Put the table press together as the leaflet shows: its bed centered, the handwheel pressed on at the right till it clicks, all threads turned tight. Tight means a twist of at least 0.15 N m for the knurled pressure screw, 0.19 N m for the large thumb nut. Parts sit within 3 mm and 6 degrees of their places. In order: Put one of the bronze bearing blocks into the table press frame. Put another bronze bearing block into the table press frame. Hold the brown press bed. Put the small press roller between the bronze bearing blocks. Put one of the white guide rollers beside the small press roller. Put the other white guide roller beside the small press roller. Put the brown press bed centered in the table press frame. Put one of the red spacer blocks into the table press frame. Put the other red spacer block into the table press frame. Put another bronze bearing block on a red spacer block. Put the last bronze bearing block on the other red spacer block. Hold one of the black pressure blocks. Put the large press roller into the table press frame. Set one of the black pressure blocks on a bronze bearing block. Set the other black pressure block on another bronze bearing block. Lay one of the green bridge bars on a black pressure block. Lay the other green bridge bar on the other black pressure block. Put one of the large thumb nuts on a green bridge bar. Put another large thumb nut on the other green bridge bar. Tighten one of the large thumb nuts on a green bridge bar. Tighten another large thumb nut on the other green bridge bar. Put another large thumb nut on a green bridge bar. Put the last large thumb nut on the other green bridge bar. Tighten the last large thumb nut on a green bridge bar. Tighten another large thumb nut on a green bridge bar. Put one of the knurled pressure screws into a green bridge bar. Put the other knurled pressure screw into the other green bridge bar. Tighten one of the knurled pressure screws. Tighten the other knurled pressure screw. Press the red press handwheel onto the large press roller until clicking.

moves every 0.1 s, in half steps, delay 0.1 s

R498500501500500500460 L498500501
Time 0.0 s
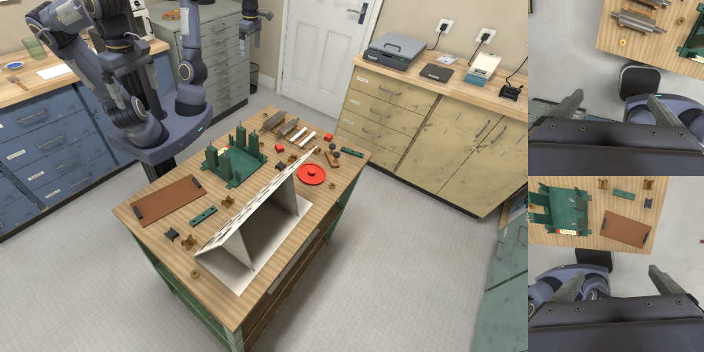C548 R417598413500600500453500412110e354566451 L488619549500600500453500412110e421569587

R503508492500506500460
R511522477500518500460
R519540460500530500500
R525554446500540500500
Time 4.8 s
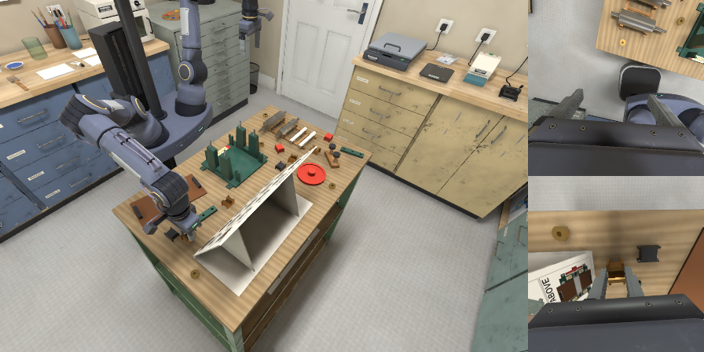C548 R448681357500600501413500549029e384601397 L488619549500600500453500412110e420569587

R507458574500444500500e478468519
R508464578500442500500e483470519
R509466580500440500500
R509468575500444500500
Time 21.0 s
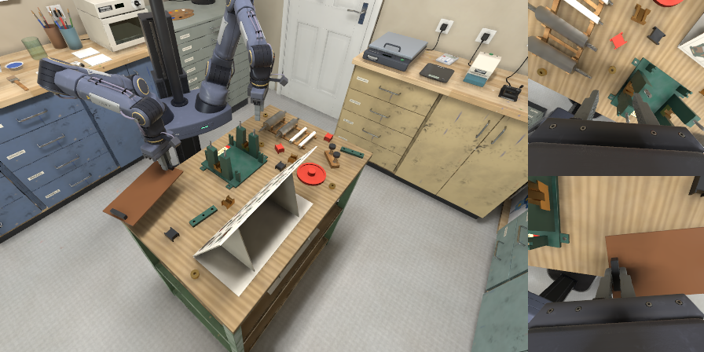C548 R417669414501600500461500408012e344599442 L505651476500600500493500400058e479569547

L571530561500432500500
L570532564500432500500
L567534561500434500500
R498496501496500502500 L566540559499432498500
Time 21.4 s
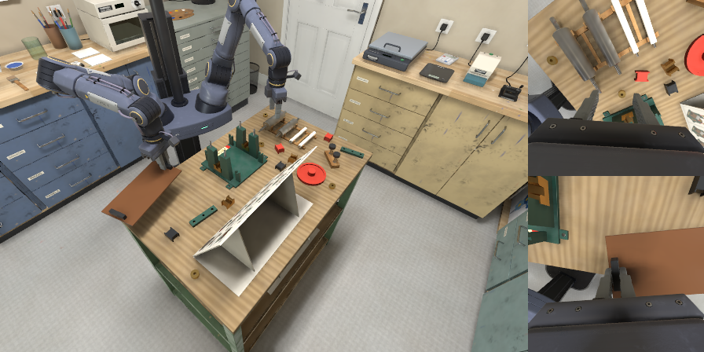C548 R417668414501600500461500408012e344599442 L520658489500600500543500410058e481570550

L555546549499438498500
L538550537500450500500
L518550520500470500500
L505544506
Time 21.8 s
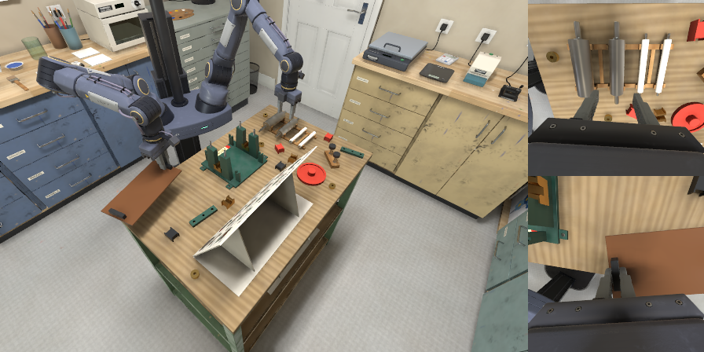C548 R417668414500600500461500408012e344599442 L531669499499600500577501436058e484572547

L499526503
hold
R499498503
hold
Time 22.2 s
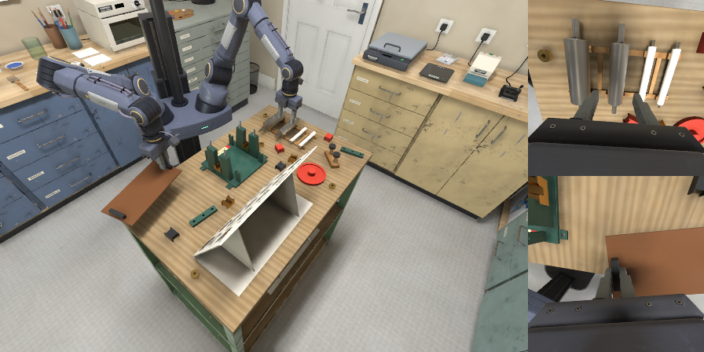C548 R417668414500600500461500408012e344599442 L531674499500600500578500437058e484572545

L501500502
L507512510
L514524520
L515534522
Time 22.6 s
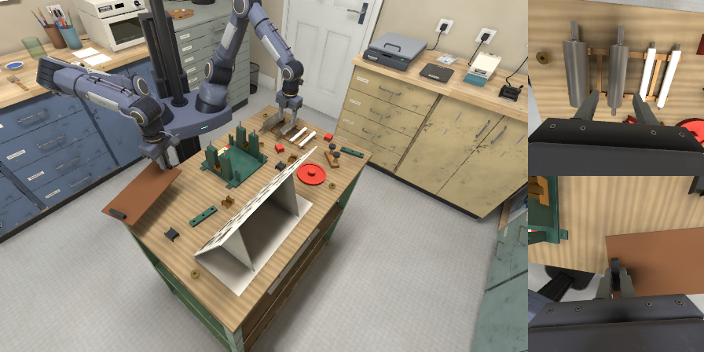C548 R417669414500600500461500408012e344599442 L533676501500600500578500437058e486573544

L510536517
L505538511
L503538505
L499534503499500498500
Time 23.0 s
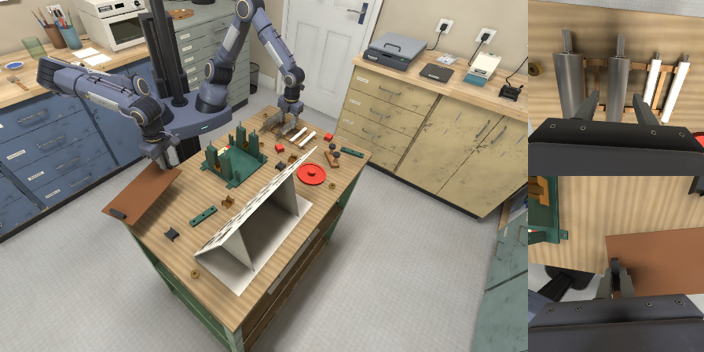C548 R417668414500600500461500408012e344599442 L535685503500600500578500437058e489575541

L499526503499500498466
R498496501 L498514501
L498506501
hold
